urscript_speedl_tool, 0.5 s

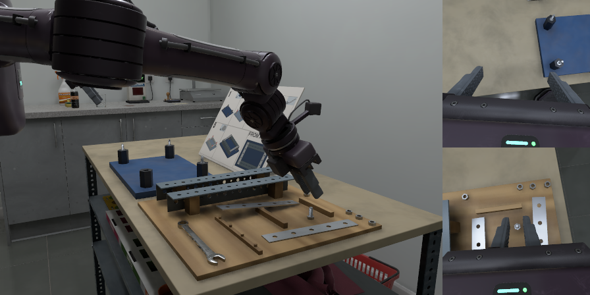R 183 235 706, 52 82 23, 41 0 -91, 22. L -434 92 1278, 55 82 16, 27 0 -96, 110. Base. Camera 309, 0 20 98, 100 1 0

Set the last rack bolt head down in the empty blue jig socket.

speedl(in_tool([-0.025, 0.000, 0.035, 0.00, 0.00, 0.00]), a=5) # right
rq_move(204) # right
speedl(in_tool([0.000, 0.000, 0.000, 0.00, 0.00, 0.00]), a=5) # left
rq_move(0) # left
set_base([0.000, 0.000, 0.000])
